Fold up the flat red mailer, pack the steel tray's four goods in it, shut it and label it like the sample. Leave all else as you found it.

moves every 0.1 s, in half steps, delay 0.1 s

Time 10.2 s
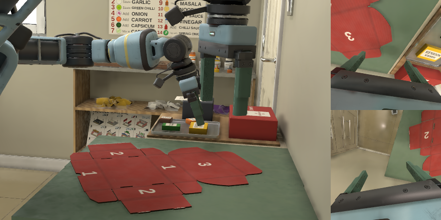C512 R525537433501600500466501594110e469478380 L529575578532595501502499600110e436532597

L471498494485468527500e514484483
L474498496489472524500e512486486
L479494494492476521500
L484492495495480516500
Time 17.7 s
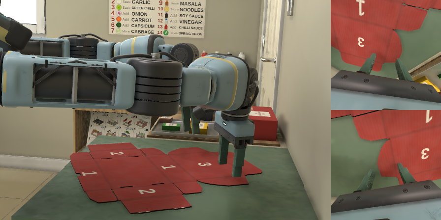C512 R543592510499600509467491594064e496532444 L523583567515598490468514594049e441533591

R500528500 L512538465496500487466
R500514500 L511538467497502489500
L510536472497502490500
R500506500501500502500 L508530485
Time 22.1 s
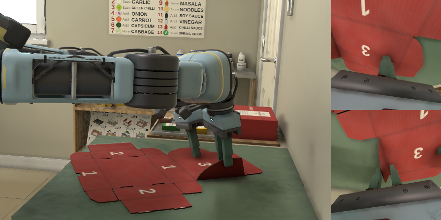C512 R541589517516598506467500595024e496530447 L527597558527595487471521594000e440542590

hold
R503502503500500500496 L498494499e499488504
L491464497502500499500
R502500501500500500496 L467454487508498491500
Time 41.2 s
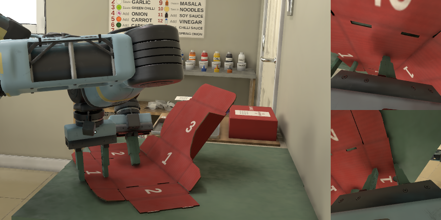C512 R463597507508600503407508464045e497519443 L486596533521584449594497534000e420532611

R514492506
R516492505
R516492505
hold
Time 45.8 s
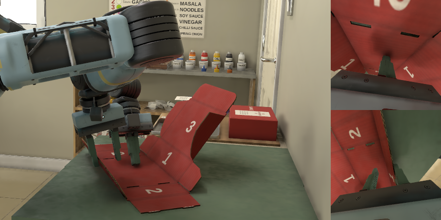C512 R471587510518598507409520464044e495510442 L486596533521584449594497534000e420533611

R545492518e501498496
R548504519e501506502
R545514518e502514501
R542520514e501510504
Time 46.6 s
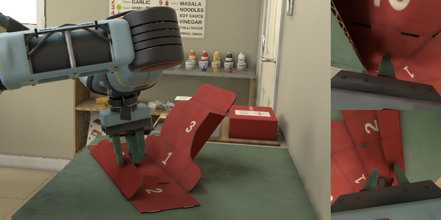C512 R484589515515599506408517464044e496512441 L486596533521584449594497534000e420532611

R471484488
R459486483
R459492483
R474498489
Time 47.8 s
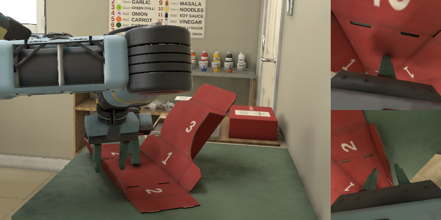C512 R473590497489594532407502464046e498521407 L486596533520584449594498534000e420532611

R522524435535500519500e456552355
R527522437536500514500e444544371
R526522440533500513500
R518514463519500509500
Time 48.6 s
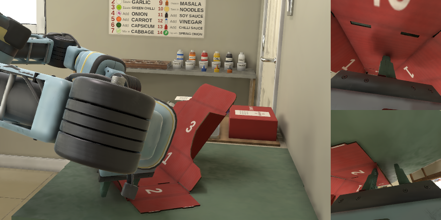C512 R478595481477579557407500463046e485532375 L486596533520584449594498534000e420532611

R532486524 L489530497
R540482530498500501500
R540484528
R540484530
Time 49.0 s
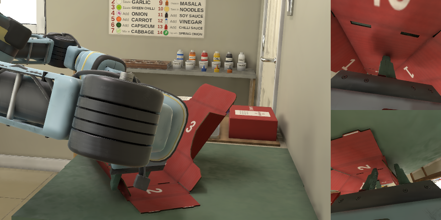C512 R484592486477579557407500463047e488532379 L486596533520584449594498534000e420532611

R538486535502500501500e518494530
R528486544509500503500e516504531
R513490550516502505500e512514526
R493498552521502508500e508522519
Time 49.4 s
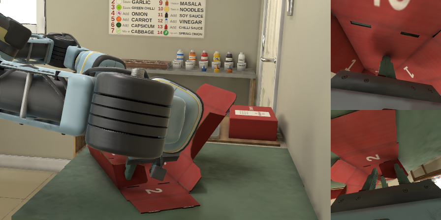C512 R491589494476576560407500463047e491532386 L486596533520584449594498534000e420532611

R480502550523500508500
R470508540521500508500
R468512531517502507500
R478508517510502505500
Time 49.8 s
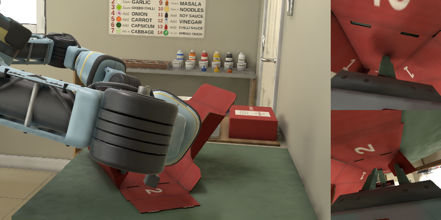C512 R486590503471564571407500463046e492537389 L486596533520584449594498534000e420532611

R497502503502500501500
R523496480488500495500
R545492457478500490500
R553492440474500489500e496456478
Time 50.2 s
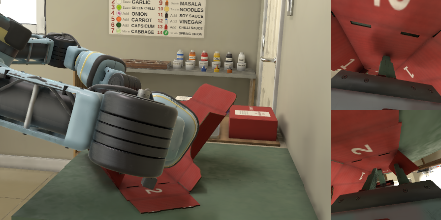C512 R487589502473567569407500463046e492538389 L486596533520584449594498534000e420532611

R556494429477500492500e489464472
R569494431482500495500e487478472
R587494442488500495500e493488485
R601498475
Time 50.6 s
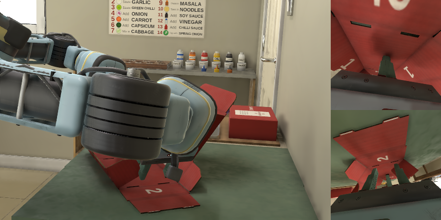C512 R501587487477578559407500464046e490531384 L486596533520584449594498534000e420532611

R603506510
R583516533498500501500
R555526544
R520536550e519512557
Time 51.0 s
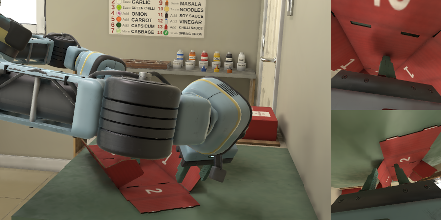C512 R520589490477579557407499463046e493533391 L486596533520584449594498534000e420532611

R492540550
R474516531
R466488510
R464472498501500498500
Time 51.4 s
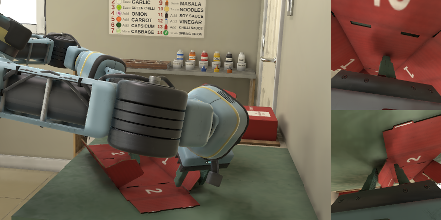C512 R517594498477579557407499464047e496536400 L486596533520584449594498534000e420532611

R461476495501500496500
R457486496503500491500
R453496497509498487500
R453496512515498489500e490498474
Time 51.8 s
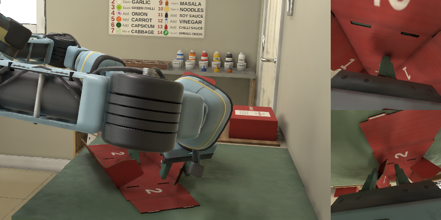C512 R508589497482579559407505464047e495532394 L486596533520584449594498534000e420532611

R459494529521498494500e495506489
R472496544523496501500e500522506
R483504553523496506500e504536520
R495512552521498508500e506540525
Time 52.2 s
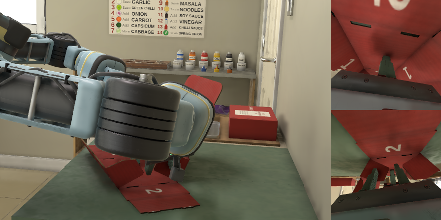C512 R501588503483570570408513464047e493534391 L486596533520584449594498534000e420532611

R503514545517498507500
R506510525510498505500
R502504506502500501500
R499496477491502497500
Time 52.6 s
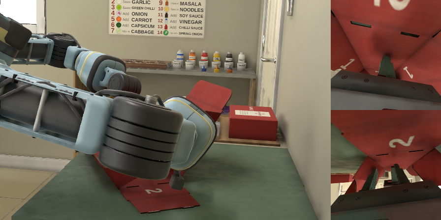C512 R501590511479561576408513464046e494541396 L486596533520584449594498534000e420532611

R499488454481502493500
R510490445477502492500
R519498446477502494500
R515500466484502496500
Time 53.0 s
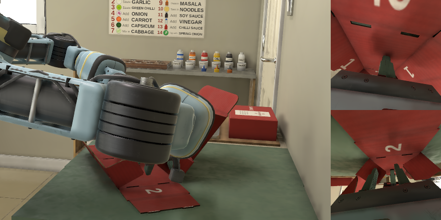C512 R501589501483572568408513464046e493535392 L486596533520584449594498534000e420532611

hold
R502502499
hold
hold
hold
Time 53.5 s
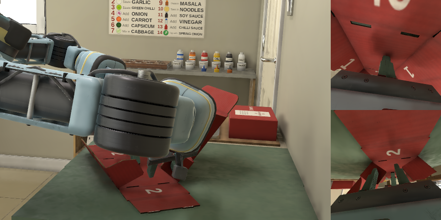C512 R503589498485575564408512464046e493533390 L486596533520584449594498534000e420532611

R508500464484520517500e496474487
R515498426468540533503
R518494415461550537500
R515498424460552535500
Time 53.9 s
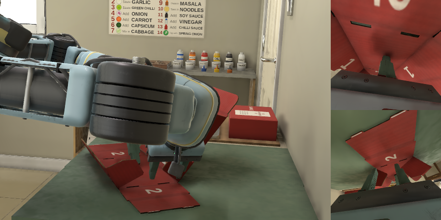C512 R505588488484582556402494481050e492528387 L486596533520584449594498534000e420532611

R512502444464558528500
R508508464468562520500
R506510477469564516500e503464511
R503510482469566514500
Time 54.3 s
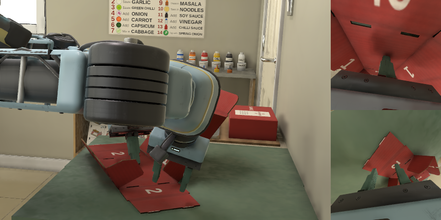C512 R506589478489591540407476528049e490522384 L486596533520584449594498534000e420532611

R504510484468568512500
R500512485470568511500
R502510485470566511500
R502512485470564511500e512476540
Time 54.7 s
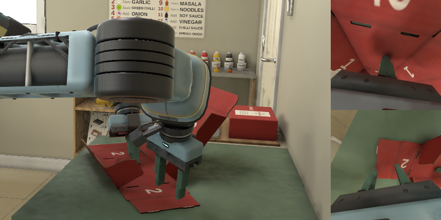C512 R507591474497597522435481573049e492516389 L486596533520584449594498534000e420532611

R501524489478550509500
R498532492487532506500
R501534496492514502500
R500530500498504501500
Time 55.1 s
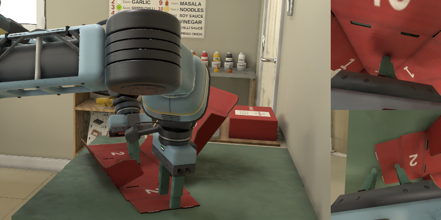C512 R506596472496600509462490592049e494514396 L486596533520584449594498534000e420532611

R499516509
R495508516
R492506523
R489506526
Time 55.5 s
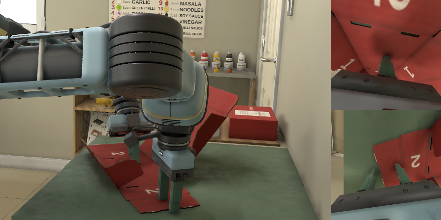C512 R506598473497600508463492593051e495515398 L486596533520584450594498534000e420532611

R493504519
R495500512
R495494512
R495488512502498501500
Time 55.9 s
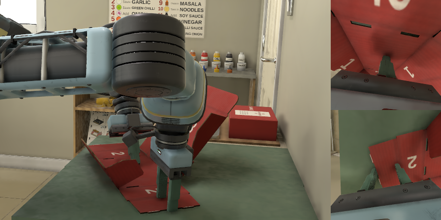C512 R505598475497600507463492593051e496515400 L486596533520584450594498534000e420532611

R496482514496498499500
R495478516486498496500
R492478521469498488500e509458583
R491480526452498481500
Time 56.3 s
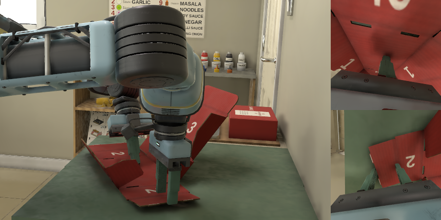C512 R505594475501600498463502593051e496513404 L486596533520584450594498534000e420532611

R490484530443498478500
R490488530450498480500
R495498516495498497500
R502510499543498518500
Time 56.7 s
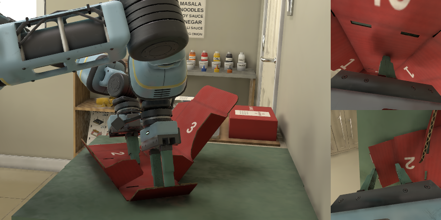C512 R504590479516591461466542584053e496505431 L486596533520584449594498534000e420532611

R509516481564500526500e502526347
R509516476562500525500e489534347
R510518478551500518500e482542374
R509528483538500514500e484542413
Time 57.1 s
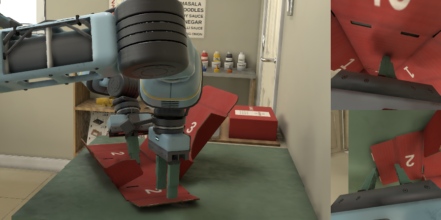C512 R505592474499600500463499593049e496510406 L486596533520584449594498534000e420532611

R503526497524500509500
R498514513514500506500
R492502523510500505500
R492490523509500503500
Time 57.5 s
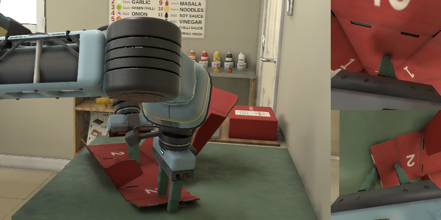C512 R505597475493598517463482591049e494516395 L486596533520584449594498534000e420532611

R492478523
R490470530505498503490
R486468536505498503500
R489474533507500502471
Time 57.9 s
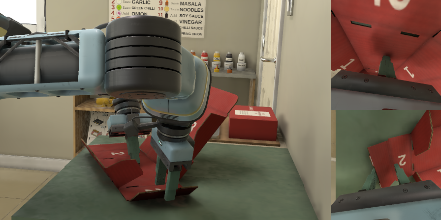C512 R504591479491598520464478590042e494516395 L486596533520584450594498534000e420532611

R492482521507500504500
R497488511507500504472
R502496501502500501500
R505502494496500499500
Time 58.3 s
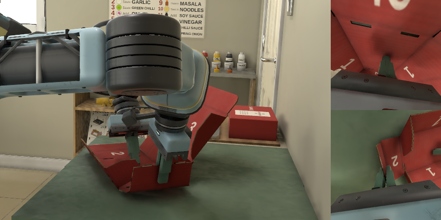C512 R502587482490596525464473589003e494515396 L486596533520584449594498534000e420532611

R504504493493500498500
hold
hold
R499482504491500497500e503476524
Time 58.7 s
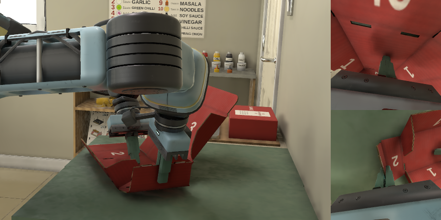C512 R502588482490597524464475590002e495515396 L486596533520584449594498534000e420532611

R496462516481500493500e505454544
R492452530476498491500
R490458535476498491500
R488466541479500492500
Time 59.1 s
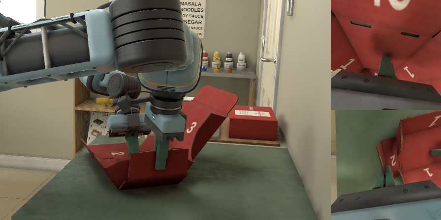C512 R500581487495599512463487592002e495508404 L486596533520584449594498534000e420532611

R486474544479500492500
R484480549479498492500
R484488549481498491500
R484496549481498491500e488482591
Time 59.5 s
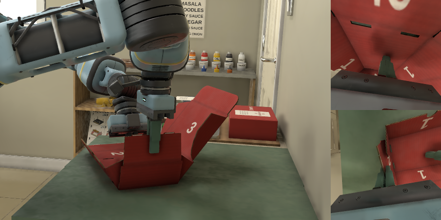C512 R497576496501600495463505593002e496501422 L486596533520584449594498534000e420532611

R488500541483498491500e485482580
R501502504499500498500
R517500466521500506500
R524506442535500512500
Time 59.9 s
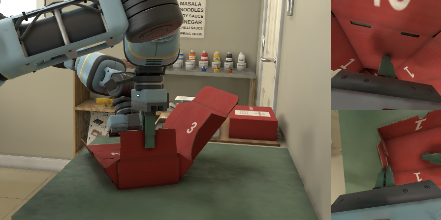C512 R495575500504599488463512592002e494499435 L486596533520584449594498534000e420532611

R525510444542500514521
R519510461543500516500
R511500476541500517524
R508478479531500513500e485524417
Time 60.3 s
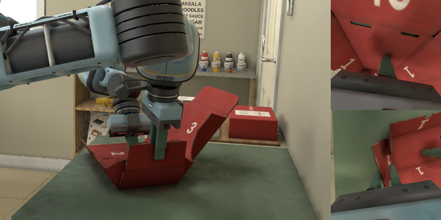C512 R499577490493598518463481591029e496506408 L486596533520584449594498534000e420532611

R509452476519500509500e481500439
R510436484509500503500e483480465
R504438499501500502492 L489524499502500506518
R488462541491500497500 L487490504499498504500
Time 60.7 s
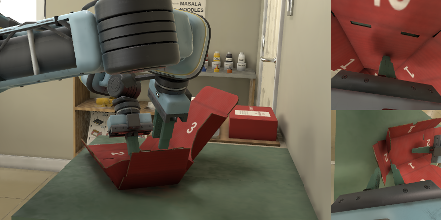C512 R501566486488594531465467587031e492507394 L486596533520584449594498534000e420532611

R470498580484500495487 L482450510499496504532
R462530595484500495500e520480619 L483418520496494499500e467460521
R464556588488500495488e515498612 L470420532496496499509
R467572577493500496500e512516601 L449446551496498499500
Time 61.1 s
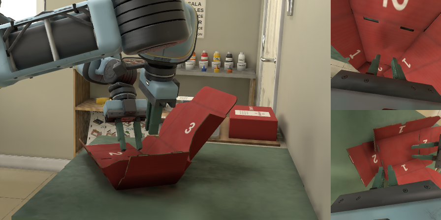C512 R495567502491597521464477590005e495502411 L482585536521583448593500537038e416528614

R472580567e509530585 L427472570494498500504
R480586550e508540560 L414486581493500498500
R487588531502500501500e508548539 L410490582493500498504
R494580514504500501500e508548525 L414498576495500497500
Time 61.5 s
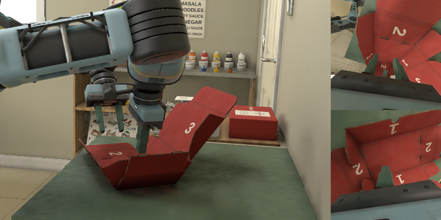C512 R489584515492598519463480591000e497507430 L466579551523580445593500538046e394525622

R496568507504500501500e505540511 L422512566496500499500
R499550504e503528510 L432538544
R499532502 L446558523
R500516500 L471544509
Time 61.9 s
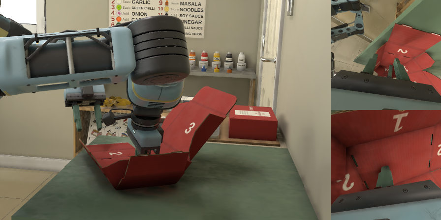C512 R489597516491597521464477590000e498516433 L450584562523579443593500538046e369528624

L490516503
hold
hold
hold
hold
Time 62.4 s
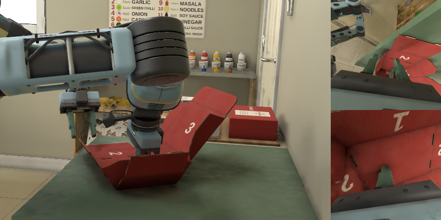C512 R489598516492597521464477590000e498516433 L447587563523579443593500538046e365529624

L502502501
hold
L502502501
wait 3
R499518498 L504514484500502500500
R499524498 L507528467
R499526498 L508536458
